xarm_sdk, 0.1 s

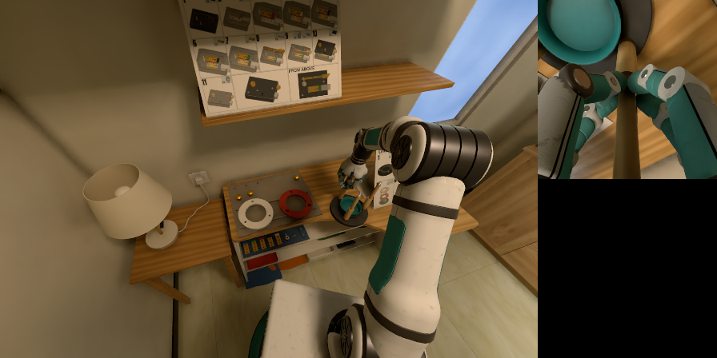R 641 -30 136, 0 0 -100, 94 33 0, 14, tips 0 -15 147, 14 -4 147, 9 12 147, -9 12 147, -14 -5 147. Camera 19 202 817, 64 13 -75, 20 -98 0
arm.set_servo_cartesian([641.1, -30.4, 135.5, 179.9, 0.0, 109.2])
arm.set_gripper_position(74)
arm.move_thumb(0.0, -14.5, 146.5)
arm.move_index(13.5, -4.2, 147.0)
arm.move_middle(9.0, 12.2, 146.5)
arm.move_ring(-9.0, 12.1, 146.7)
arm.move_little(-13.9, -4.5, 147.1)

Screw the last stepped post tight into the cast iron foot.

arm.set_servo_cartesian([641.1, -30.1, 135.4, 179.9, 0.0, 108.9])
arm.set_gripper_position(41)
arm.move_thumb(0.0, -15.5, 146.5)
arm.move_index(10.5, -3.2, 147.0)
arm.move_middle(6.6, 9.0, 146.5)
arm.move_ring(-6.0, 8.1, 146.7)
arm.move_little(-13.9, -4.5, 146.1)
